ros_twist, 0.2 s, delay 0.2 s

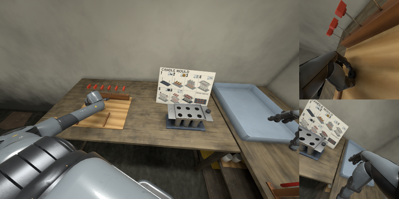R 515 -329 297, 0 -1 -100, 99 15 -1, 96, tips 17 -13 122, 29 106 123, 6 107 125, -18 107 121. L 378 687 31, -28 19 -94, -39 -92 -7, 14, tips 17 -25 123, 25 -67 125, 6 -44 75, -13 -40 66. Base. Head 27 45. Camera 123 37 647, 63 32 -70, 46 -89 0

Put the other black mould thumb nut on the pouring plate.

right_twist: {linear: {x: 0.000, y: 0.000, z: 0.000}, angular: {x: 0.00, y: 0.00, z: 0.00}}
right_gripper: {position: 0.096}
right_thumb: {thumb_x: 0.000, thumb_y: 0.000, thumb_z: 0.000}
right_index: {index_x: 0.000, index_y: 0.000, index_z: 0.000}
right_middle: {middle_x: 0.000, middle_y: 0.000, middle_z: 0.000}
right_ring: {ring_x: 0.000, ring_y: 0.000, ring_z: 0.000}
left_twist: {linear: {x: 0.007, y: -0.007, z: 0.029}, angular: {x: 0.00, y: 0.00, z: 0.00}}
left_gripper: {position: 0.000}
left_thumb: {thumb_x: 0.005, thumb_y: -0.017, thumb_z: -0.005}
left_index: {index_x: 0.000, index_y: 0.016, index_z: -0.005}
left_middle: {middle_x: 0.000, middle_y: 0.000, middle_z: -0.007}
left_ring: {ring_x: 0.000, ring_y: 0.000, ring_z: -0.006}
cmd_vel: {linear: {x: 0.000, y: 0.000}, angular: {z: 0.00}}
head: {pan: 0.00, tilt: 0.00}
